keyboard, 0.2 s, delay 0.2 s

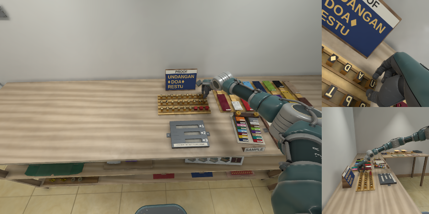R 263 615 592, 0 100 1, -5 -1 100, 13, tips 15 27 124, 15 66 125, 6 44 75, -10 40 67, -21 39 60. Base. Camera 651, 0 78 62, 100 0 0

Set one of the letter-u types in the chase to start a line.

> a1 f1 x5 thumb 0 4 0 index 0 -3 0
